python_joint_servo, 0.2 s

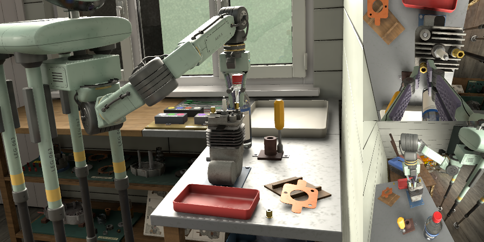R joints 19 110 -65 104 117 -108 -21, 557 263 235, 0 0 -100, -90 -43 0, 13. Torso joints 615. Base. Camera 1313 -813 536, -65 71 -26, 75 66 -8
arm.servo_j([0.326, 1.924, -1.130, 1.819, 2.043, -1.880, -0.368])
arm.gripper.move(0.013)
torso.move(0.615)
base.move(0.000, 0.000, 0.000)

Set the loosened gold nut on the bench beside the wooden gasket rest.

arm.servo_j([0.319, 1.901, -1.110, 1.824, 2.030, -1.904, -0.854])
arm.gripper.move(0.009)
